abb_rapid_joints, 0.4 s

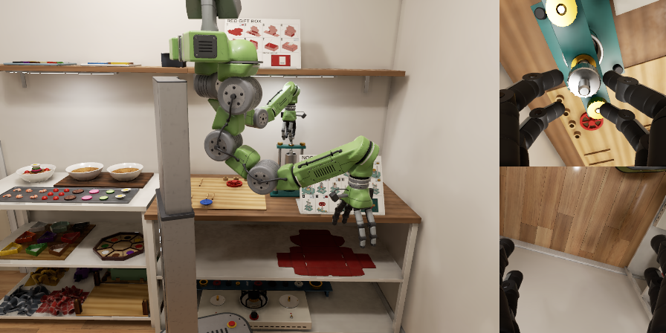R joints 37 -20 63 74 107 163 -20, 378 -423 1014, 0 0 -100, 0 100 0, 126, tips 18 -74 147, 18 74 147, -18 74 147, -18 -74 147. L joints 30 42 21 55 104 165 126, 569 482 1102, -1 1 -100, -62 -78 0, 37, tips 19 26 146, 18 -26 147, -18 -26 147, -18 26 146. Torso joints 825. Base. Camera -233 -1230 1522, 31 90 -30, 95 -32 1
T_ROB_R: MoveAbsJ [37.3,-19.6,63.2,74.2,106.9,162.8,-20.5], vmax, fine, tool0;
T_ROB_R: g_MoveTo 126.1;
T_ROB_R: Set_thumb [18.4,-73.8,146.7];
T_ROB_R: Set_index [18.4,73.7,146.7];
T_ROB_R: Set_middle [-18.4,73.7,146.7];
T_ROB_R: Set_ring [-18.4,-73.7,146.7];
T_ROB_L: MoveAbsJ [30.1,41.9,21.3,55.0,103.8,165.4,125.6], vmax, fine, tool0;
T_ROB_L: g_MoveTo 36.8;
T_ROB_L: Set_thumb [18.7,26.4,146.3];
T_ROB_L: Set_index [18.4,-26.4,146.6];
T_ROB_L: Set_middle [-18.4,-26.4,146.5];
T_ROB_L: Set_ring [-18.4,26.3,146.3];
Set_torso [825.3];
Set_base [0.0,0.0,0.0];

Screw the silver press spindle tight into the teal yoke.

T_ROB_L: MoveAbsJ [30.1,41.9,21.6,54.4,104.0,165.4,125.8], vmax, fine, tool0;
T_ROB_L: g_MoveTo 30.8;
T_ROB_L: Set_thumb [18.7,21.4,146.3];
T_ROB_L: Set_index [18.4,-20.9,146.6];
T_ROB_L: Set_middle [-18.4,-20.9,146.5];
T_ROB_L: Set_ring [-18.4,21.3,146.3];
Set_base [0.0,-0.1,0.0];
